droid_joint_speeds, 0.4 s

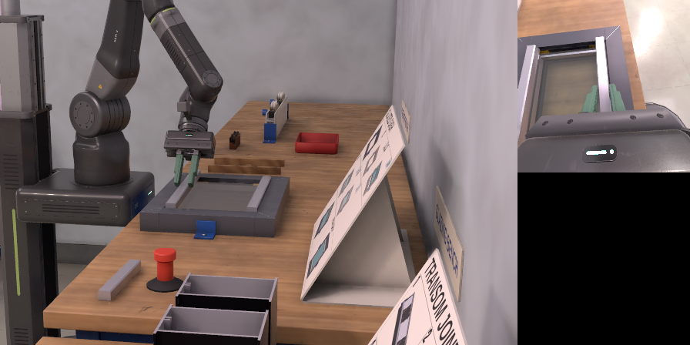R joints 25 27 113 112 -41 120, 340 -256 66, 0 -68 -74, -100 0 0, 21. Torso joints 413. Base. Camera 731 -1943 495, -13 96 -23, 99 13 1

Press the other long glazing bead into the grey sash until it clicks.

[-0.08, 0.12, 0.02, -0.19, -0.04, 0.28, 1.00, 0.000, 0.000, 0.000, 0.000]
